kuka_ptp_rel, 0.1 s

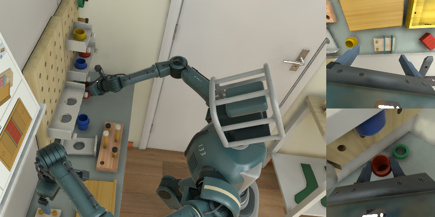R joints 91 36 -108 74 41 -48 -101, 719 -274 98, 79 -17 -59, -21 -98 0, 47. L joints 114 50 -101 80 104 -101 29, 511 328 243, 0 0 -100, 0 100 0, 110. Torso joints 250. Base. Camera 228 693 1133, 6 -69 -72, -94 -28 18

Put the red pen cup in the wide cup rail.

R: PTP_REL {A1 1.72, A2 2.13, A3 -0.03, A4 5.21, A5 0.17, A6 -0.99, A7 -0.50}
R: GRIP(38.0)
L: PTP_REL {A1 -0.09, A2 0.05, A3 -0.03, A4 0.08, A5 -0.04, A6 0.11, A7 0.02}
SET_torso({t1 0.9})
